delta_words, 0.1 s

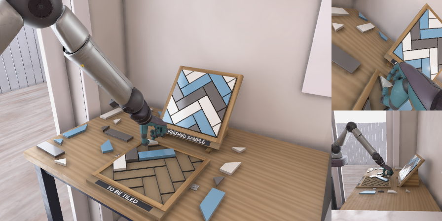R -55 478 808, 0 100 0, 55 0 84, 11, tips 17 28 107, 18 63 108, 6 44 67, -10 42 60, -22 41 55. Base. Camera 501, 0 40 92, 100 0 0

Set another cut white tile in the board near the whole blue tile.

R down 3 tipaway 0 close 3t499501499i500496498m500500500r500500500l501499500
